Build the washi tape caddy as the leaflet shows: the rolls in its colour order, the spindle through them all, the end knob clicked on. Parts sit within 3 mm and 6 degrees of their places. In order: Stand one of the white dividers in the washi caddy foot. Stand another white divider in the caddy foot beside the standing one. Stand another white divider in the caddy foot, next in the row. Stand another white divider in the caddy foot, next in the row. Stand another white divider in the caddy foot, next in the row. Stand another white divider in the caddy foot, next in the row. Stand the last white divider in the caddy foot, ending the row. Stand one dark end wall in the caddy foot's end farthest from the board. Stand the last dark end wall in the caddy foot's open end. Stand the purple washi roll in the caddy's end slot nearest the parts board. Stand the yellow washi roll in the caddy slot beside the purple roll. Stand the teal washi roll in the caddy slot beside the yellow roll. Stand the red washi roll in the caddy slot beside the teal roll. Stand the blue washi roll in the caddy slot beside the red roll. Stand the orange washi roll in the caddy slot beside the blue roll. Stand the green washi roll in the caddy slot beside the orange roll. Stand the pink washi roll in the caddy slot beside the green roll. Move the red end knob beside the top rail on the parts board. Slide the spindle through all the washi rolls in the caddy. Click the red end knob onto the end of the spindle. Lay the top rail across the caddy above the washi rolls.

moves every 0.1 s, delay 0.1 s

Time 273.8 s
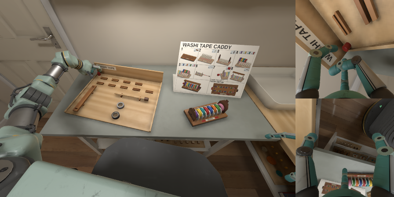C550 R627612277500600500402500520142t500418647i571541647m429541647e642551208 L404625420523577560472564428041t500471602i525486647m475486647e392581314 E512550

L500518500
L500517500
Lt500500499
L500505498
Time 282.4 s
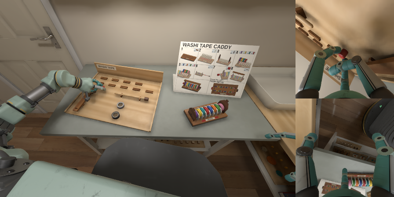C550 R627611277500600500402500520142t500418647i571541647m429541647e642551208 L422631382545576548444565449036t500471603i517490647m474486650e371584288 E512550

Lt500500499i503499499m498498499
Li502498499m498498499
Li502498499m498499499
Li503498500m498499499
Li504498500m499500499
L500494499i504498501m500500499
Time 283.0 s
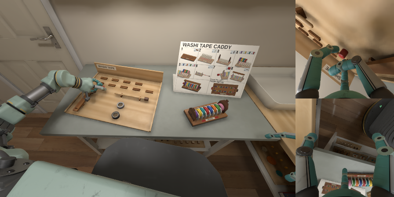C550 R627611277500600500402500520142t500418647i571541647m429541647e642551208 L422631382545576548444565449042t500471602i522487646m471483648e371584288 E512550

L500485499t500500501i504498501m501501499
L500474500t500501500i504498500
L499465500i503498500
L499467499
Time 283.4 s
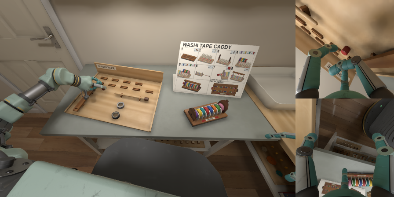C550 R627611277500600500402500520142t500418647i571541647m429541647e642551208 L422626382545576548444565449044t500472602i526485647m472484647e371583288 E512550

L500477499t500500501
hold
hold
hold
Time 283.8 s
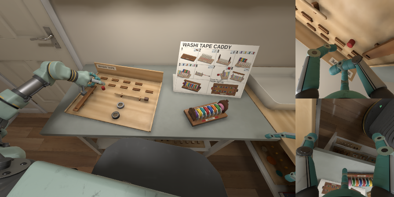C550 R627611277500600500402500520142t500418647i571541647m429541647e642551208 L422619382545576548444565449045t500472603i527484647m472484647e370579289 E512550

Lt500500499
L500499499499500501500t500511517i493504500m507504500
L500499500496499503500t500546541i495503500m506503500
L501499501492499506500
L502499503489498510500t500536523
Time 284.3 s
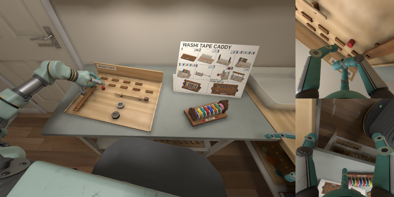C550 R627611277500600500402500520142t500418647i571541647m429541647e642551208 L422619382544577547443564448031t500485622i523486647m476486647e370579289 E512550

L503499504486497512500t500518507
L504499505484496514500t500509503
L504498505483496514500
L504498504483496515500t500503501
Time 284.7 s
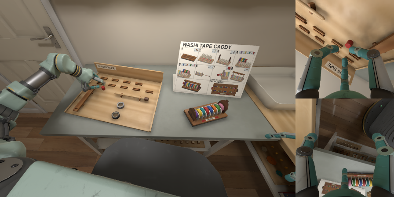C550 R627611277500600500402500520142t500418647i571541647m429541647e642551208 L423620383534587536438549439034t500523645i522487647m478487647e375577298 E512550

L503499504484496514500
L503504504486496513500
L502508503488497510500
L501508501
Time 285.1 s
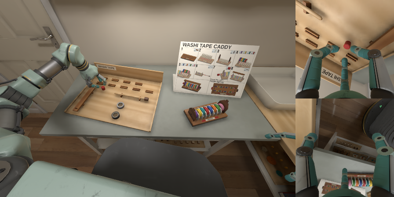C550 R627611277500600500402500520142t500418647i571541647m429541647e642551208 L423621384518596521435528429035t500526646i522487647m478487647e383573309 E512550

hold
hold
L500499499500500501500
hold
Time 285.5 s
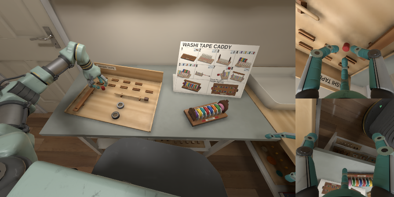C550 R627611277500600500402500520142t500418647i571541647m429541647e642551208 L423623385513598514435519426035t500526646i522487647m478487647e386573312 E512550

L500499500
hold
hold
L499506499
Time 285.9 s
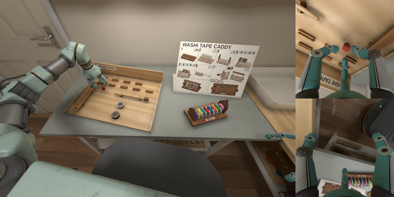C550 R627611277500600500402500520142t500418647i571541647m429541647e642551208 L424623385512598514435519426035t500526646i522487647m478487647e387573313 E512550

L499513500
L499518499
L500517500
L500512499500499500500
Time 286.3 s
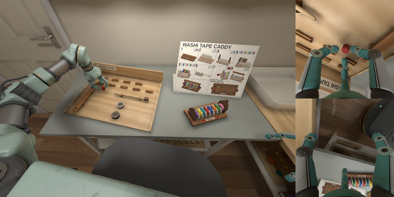C550 R627611277500600500402500520142t500418647i571541647m429541647e642551208 L423626385512598514435519426035t500526646i522487647m478487647e387574313 E512550

hold
hold
hold
hold
